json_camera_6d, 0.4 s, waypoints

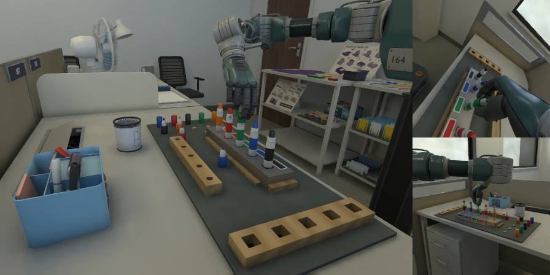R 96 -66 644, -3 91 40, 25 40 -88, 19, tips 12 32 126, 23 65 124, 3 66 123, -10 40 66, -21 39 59. Base. Camera 304, 3 -93 -36
{"arm": {"position": [0.096, -0.066, 0.644], "rotation": [0.967, -0.073, 0.244, 0.253, 0.398, -0.882], "gripper": 0.019, "thumb": [0.012, 0.032, 0.126], "index": [0.023, 0.065, 0.124], "middle": [0.003, 0.066, 0.123], "ring": [-0.010, 0.040, 0.066], "little": [-0.021, 0.039, 0.059]}, "base": [0.000, 0.000, 0.000]}

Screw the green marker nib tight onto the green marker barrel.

{"arm": {"position": [0.096, -0.065, 0.644], "rotation": [0.967, -0.073, 0.244, 0.253, 0.398, -0.882], "gripper": 0.037, "thumb": [0.014, 0.022, 0.125], "index": [0.023, 0.074, 0.125], "middle": [0.004, 0.076, 0.125], "ring": [-0.010, 0.040, 0.065], "little": [-0.021, 0.039, 0.059]}, "base": [0.000, 0.000, 0.000]}
